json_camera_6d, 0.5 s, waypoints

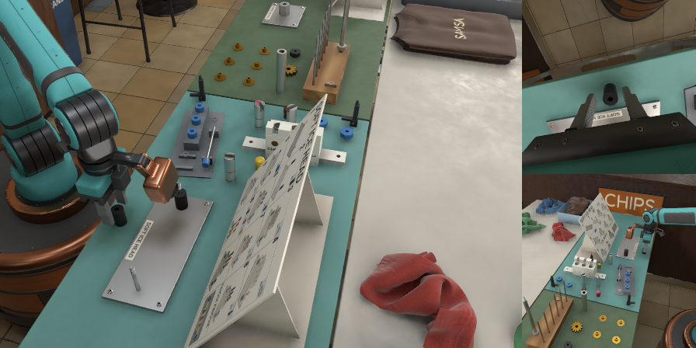R -292 69 967, -1 71 70, 26 -68 69, 48. Camera 1572, 0 -71 -70
{"arm": {"position": [-0.292, 0.069, 0.967], "rotation": [-0.966, -0.185, 0.180, 0.258, -0.679, 0.688], "gripper": 0.048}}

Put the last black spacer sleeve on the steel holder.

{"arm": {"position": [-0.292, 0.076, 0.974], "rotation": [-0.965, -0.191, 0.181, 0.263, -0.680, 0.684], "gripper": 0.048}}
